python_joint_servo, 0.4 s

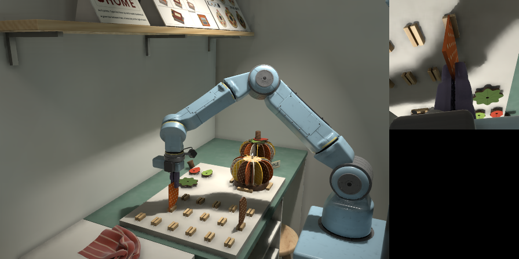R joints 2 42 35 89 -46 68 -68, 592 181 107, 1 -1 -100, 100 0 1, 2. Torso joints 454. Base. Camera 47 1084 581, 45 -86 -26, -89 -46 0
arm.servo_j([0.041, 0.737, 0.605, 1.553, -0.811, 1.182, -1.184])
arm.gripper.move(0.002)
torso.move(0.454)
base.move(0.000, 0.000, 0.000)

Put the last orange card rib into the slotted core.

arm.servo_j([0.066, 0.687, 0.618, 1.551, -0.796, 1.232, -1.233])
arm.gripper.move(0.000)
